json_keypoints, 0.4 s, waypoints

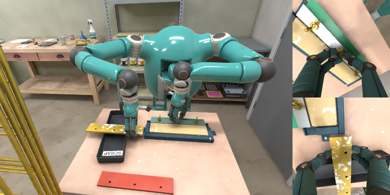R 481 -191 47, 0 0 -100, 100 -3 0, 53, tips 0 -36 146, 12 35 147, -12 35 147. L 409 7 49, 0 1 -100, -69 73 1, 6, tips 0 14 145, 12 -15 147, -12 -4 143. Base. Camera 980 -70 525, -84 -10 -53, -10 99 -4
{"right": {"points": [480.4, -191.2, 167.3, 444.2, -189.5, 47.2, 517.6, -191.8, 47.4], "thumb": [0.0, -35.7, 145.5], "index": [11.5, 34.6, 146.7], "middle": [-11.5, 35.1, 147.1]}, "left": {"points": [409.3, 4.9, 169.1, 400.0, 16.0, 49.3, 417.9, -3.0, 49.0], "thumb": [0.0, 13.9, 144.9], "index": [11.5, -14.8, 146.6], "middle": [-11.5, -3.6, 143.0]}, "base": [0.0, 0.0, 0.000]}

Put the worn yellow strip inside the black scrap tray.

{"right": {"points": [480.6, -191.2, 167.1, 454.9, -189.8, 47.0, 507.3, -191.4, 47.2], "thumb": [0.0, -29.7, 145.6], "index": [11.5, 29.5, 146.8], "middle": [-11.5, 28.0, 147.1]}, "left": {"points": [410.0, 4.8, 191.5, 392.9, 18.8, 71.6, 427.3, -6.7, 71.4], "thumb": [0.0, 25.8, 145.2], "index": [11.5, -25.8, 146.7], "middle": [-11.5, -18.9, 145.0]}}
